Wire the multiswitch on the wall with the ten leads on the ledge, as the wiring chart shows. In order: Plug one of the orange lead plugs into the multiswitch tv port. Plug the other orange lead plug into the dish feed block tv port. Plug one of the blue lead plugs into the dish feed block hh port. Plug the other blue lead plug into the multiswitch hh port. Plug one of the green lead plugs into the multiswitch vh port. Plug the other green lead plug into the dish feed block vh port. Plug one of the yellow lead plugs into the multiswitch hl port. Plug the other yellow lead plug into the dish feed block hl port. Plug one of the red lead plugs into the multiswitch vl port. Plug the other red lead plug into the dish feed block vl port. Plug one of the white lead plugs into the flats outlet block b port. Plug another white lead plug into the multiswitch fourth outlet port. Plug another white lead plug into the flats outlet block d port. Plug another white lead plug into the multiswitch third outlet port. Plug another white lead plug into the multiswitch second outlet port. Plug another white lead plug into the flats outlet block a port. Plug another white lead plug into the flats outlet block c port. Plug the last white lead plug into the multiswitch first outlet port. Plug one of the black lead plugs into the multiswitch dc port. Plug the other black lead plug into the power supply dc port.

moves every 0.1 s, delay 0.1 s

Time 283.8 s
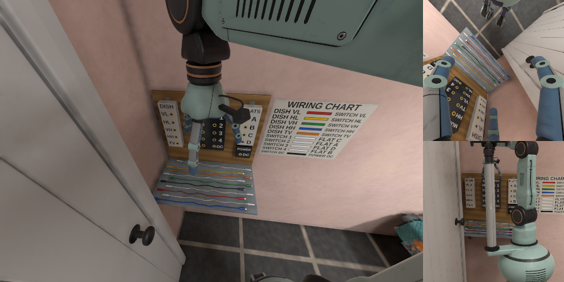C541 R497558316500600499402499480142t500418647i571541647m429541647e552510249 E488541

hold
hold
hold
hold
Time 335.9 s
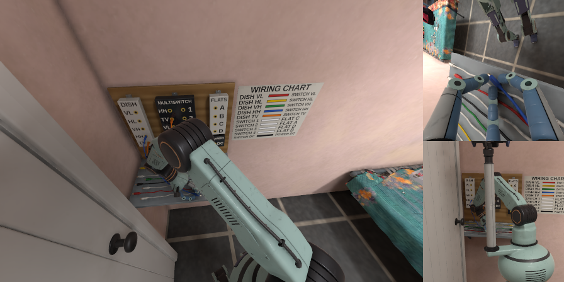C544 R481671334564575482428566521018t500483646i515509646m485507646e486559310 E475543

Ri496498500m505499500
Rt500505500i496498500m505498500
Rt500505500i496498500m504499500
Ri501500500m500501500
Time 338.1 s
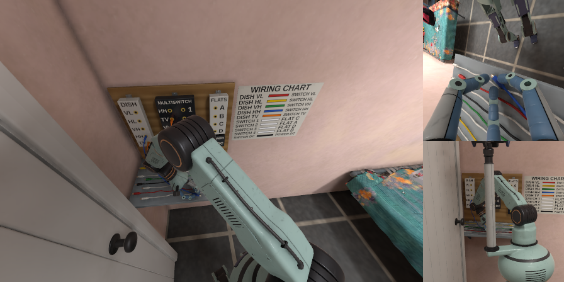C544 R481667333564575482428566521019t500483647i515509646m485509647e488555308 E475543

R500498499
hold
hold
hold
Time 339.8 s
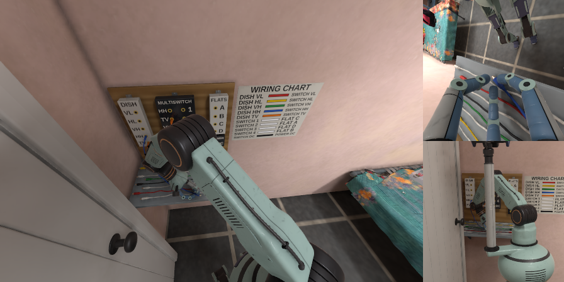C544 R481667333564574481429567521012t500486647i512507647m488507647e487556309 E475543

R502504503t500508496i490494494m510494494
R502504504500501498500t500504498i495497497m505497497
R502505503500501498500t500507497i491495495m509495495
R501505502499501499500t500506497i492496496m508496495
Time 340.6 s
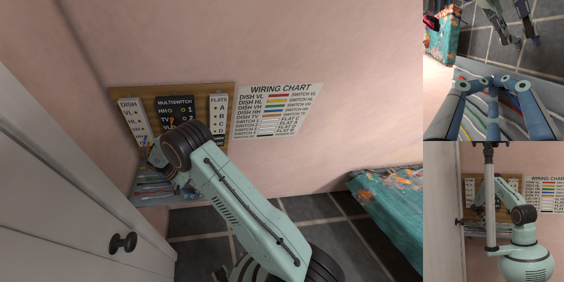C544 R482671335566572478432570522001t500490646i507502644m492503645e486561312 E475543

Ri504505504m498503502
Ri503505503m499501500
hold
Ri502505502
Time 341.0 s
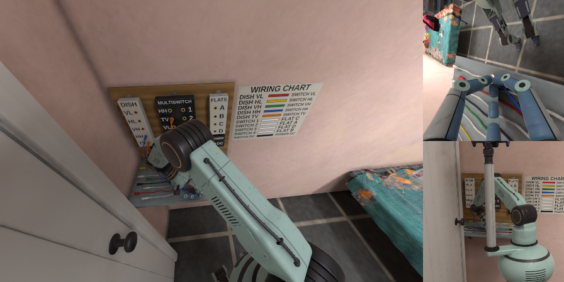C544 R482670335566572478432570522007t500489646i510504647m490506647e486561312 E475543

Ri500501500
Ri500499499
Ri499498499
R500500498
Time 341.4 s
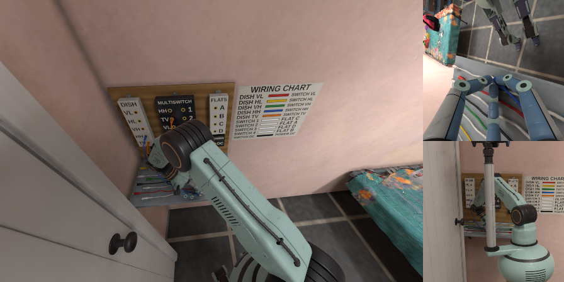C544 R482670335566572478432570522008t500489647i510507647m490506646e486561311 E475543

R501500493
R502500490
R502500490t500497500i502501500m498501500
R501498494
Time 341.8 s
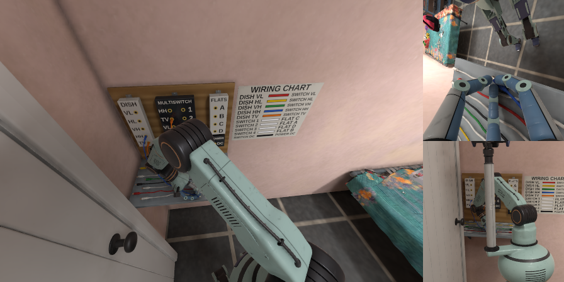C544 R483670332566572478432570522007t500489647i510506647m490506646e486559310 E475543

R500495498500501499500
R499493499500501500500t500493500i507504500m493504500
R497492498500500501500
R496492496501500502500
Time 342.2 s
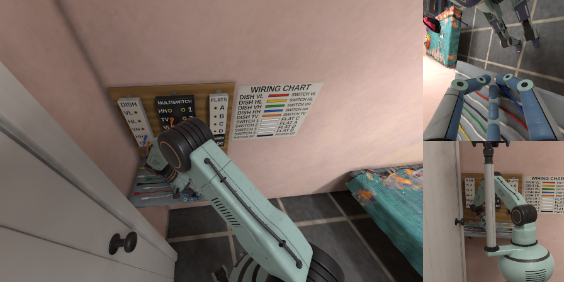C544 R483668330566572477432570523017t500483647i514508647m486508646e487557309 E475543

R495493496501500502500
R497495497
R499498499
hold
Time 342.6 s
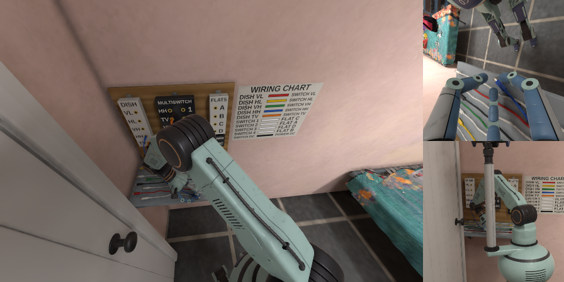C544 R481665329565573478431568523025t500480647i518510647m482510646e487555308 E475543

R500500500
Rt500502500i498499500m501499500
R501502502500501500500t500504499i495497498m504497499
R502505504500503501500t500501500i499499500m501500500
R503508506500505501500t500505498i493496497m506497498
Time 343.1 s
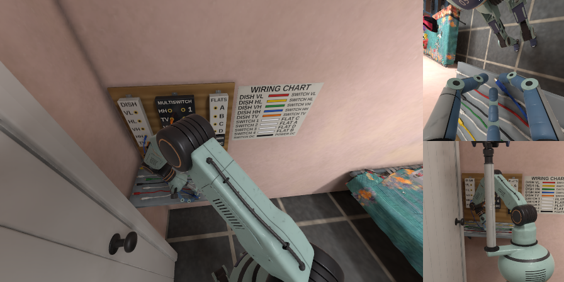C544 R481666330564573477431568524020t500482646i515509646m484509646e488555309 E475543

R504510507500505501500t500500501i500500501m500500501
R503510505t500504499i495497498m505497498
R500509502500501500500t500499501i502501501m499501501
R498507501m500500501
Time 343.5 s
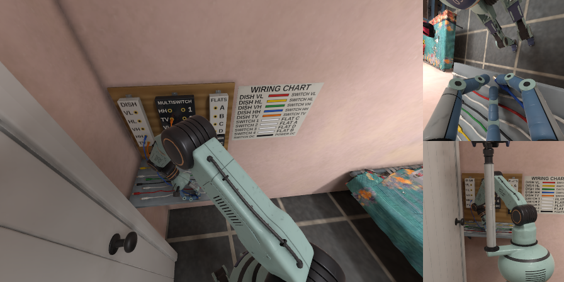C544 R482670332562574474431567528014t500485646i512507645m487508645e488559311 E475543

R496504501
R494501502
R495500502
R497501501
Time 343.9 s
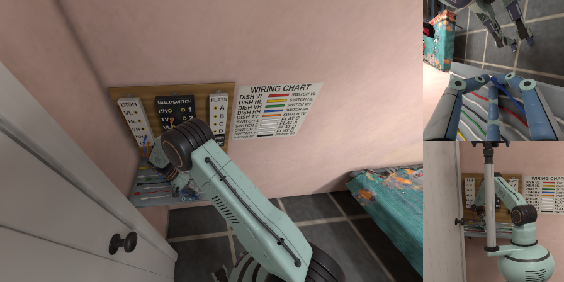C544 R480671333562574474432567528017t500483646i514508646m486508647e487561312 E475543

hold
R499500500m500501500
hold
hold
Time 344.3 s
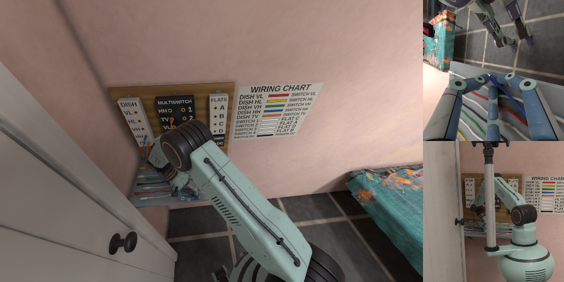C544 R480672333562574474432567528017t500483646i514508646m486507647e487561312 E475543

Rm500502500
Rt500501500m501501500
Rt500505500i497498500m504498500
hold
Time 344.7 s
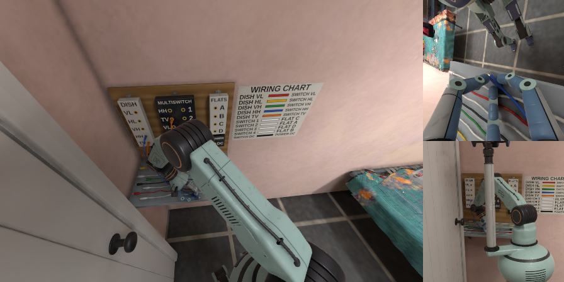C544 R480672333562574474432567528017t500484646i514508646m486508646e487561312 E475543

R500501500t500505500i496498500m504498500
Rt500505500i500501500m501500500
Rt500505500
Rt500505500
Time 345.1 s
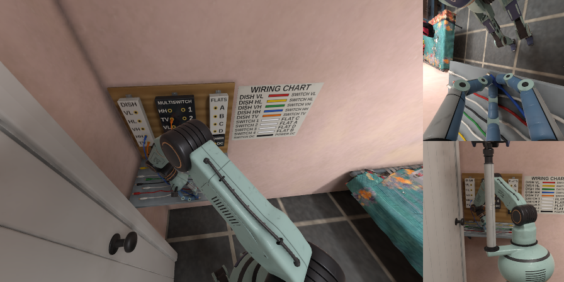C544 R480672333562574474432567528009t500490647i513507647m488506647e486561312 E475543

Rt500505500
Rt500505500
Rt500505497i492496497m509496496
Rt500505497m509495496
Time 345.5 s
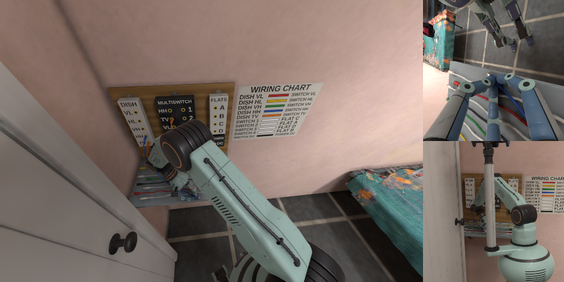C544 R480672333562574474432567528006t500495647i513508646m488507647e486561312 E475543

Rt500505497i492495497m509495496
hold
hold
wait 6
R500499500t500503498i496499498m505498497
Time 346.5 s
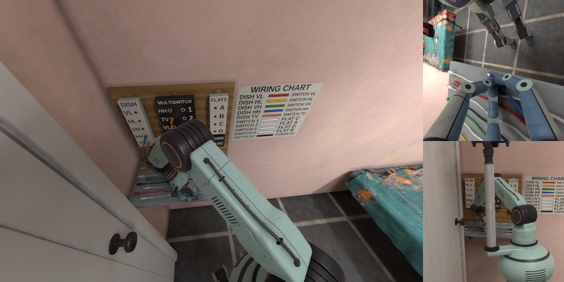C544 R480672333562574474432567528001t500496646i510505646m491505646e486561312 E475543

R500498500t500501499i499500499m501499499
R500497500t500499500i501501500m499501500
R500497499t500496500i503502500m497502500
R500495499t500488500i506504500m495503500
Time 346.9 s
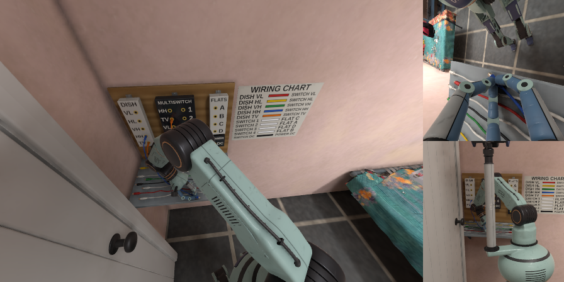C544 R480671333562574474432567528004t500495646i511506646m489506646e487560311 E475543

R500493498i503502500m496503500
R499491496i502501501
R498490495t500497501i500500501
R499493496
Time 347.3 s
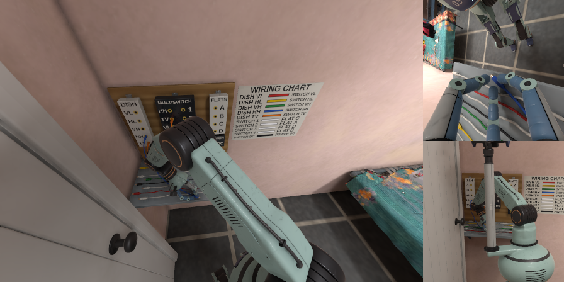C544 R479667331562574474431567528017t500484646i515508646m485508646e487557310 E475543

hold
hold
hold
R501501501t500505500i495498500m504498500
R501502502
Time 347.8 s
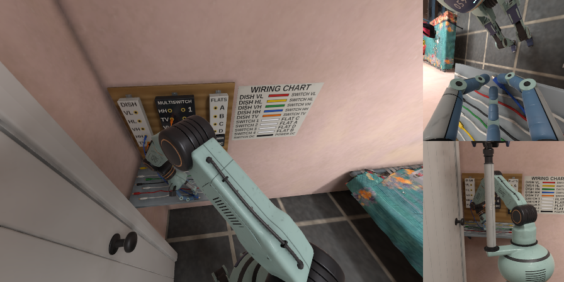C544 R479666331562574474432567528016t500484647i514508647m486508646e488557310 E475543

R502503502500499499500m504498500
R503504502t500503498i496498498m503498498
R503505502500499498500t500501500i499499500m502499500
R503505503
